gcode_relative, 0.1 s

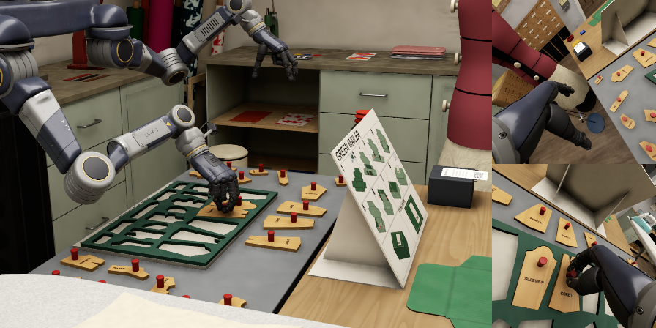R 486 41 37, 4 1 -100, 97 -25 4, 7, tips 16 37 124, 24 61 125, 6 56 126, -10 40 63, -21 39 57. L 458 502 289, 0 0 -100, -100 0 0, 96, tips 15 12 123, 23 -106 124, 6 -106 125, -10 -40 66, -21 -39 60. Base. Camera 1099 -1389 612, -35 89 -29, 93 36 -1

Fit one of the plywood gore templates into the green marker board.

T1 G91 G1 X0.2 Y0.8 Z-1.7 A-0.6 B0.5 C0.0 S0.0
